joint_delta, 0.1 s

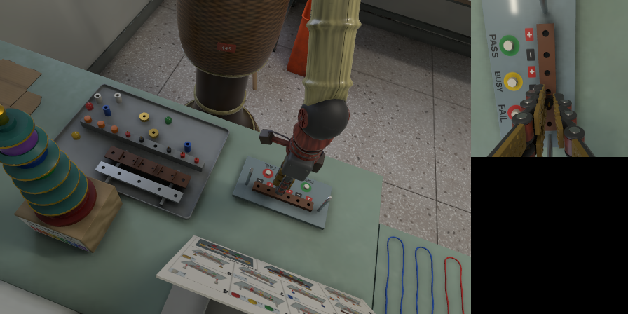R joints -16 43 27 74 0 35 -59, 661 180 73, -1 0 -100, 97 -26 -1, 9. Torso joints 340. Base. Camera 1016 -1 743, -53 8 -84, -6 99 13

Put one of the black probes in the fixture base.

R499503502499500495500491 B500500500
